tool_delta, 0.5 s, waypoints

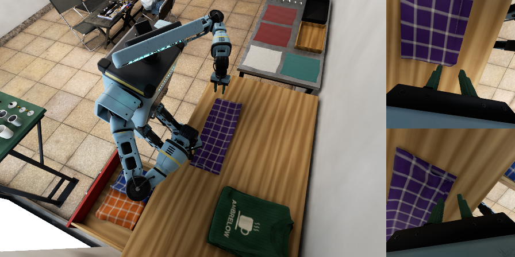R -60 974 423, 0 100 0, -95 0 -30, 32. L 119 963 840, -1 99 -13, -92 4 38, 40. Base. Camera 1852, -5 86 51, 100 5 0

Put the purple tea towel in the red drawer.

R488483483500500480502 L500500500 B500500500
